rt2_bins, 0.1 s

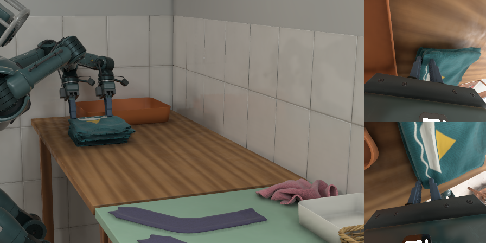R 342 104 71, -1 -36 -93, -3 -93 36, 20. L 487 103 72, -2 -34 -94, -2 -94 34, 20. Base. Camera -80 -2265 562, 34 92 -21, 94 -35 1

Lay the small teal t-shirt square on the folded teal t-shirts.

0 128 131 131 135 127 128 208 128 131 131 135 127 128 208 128 128 128
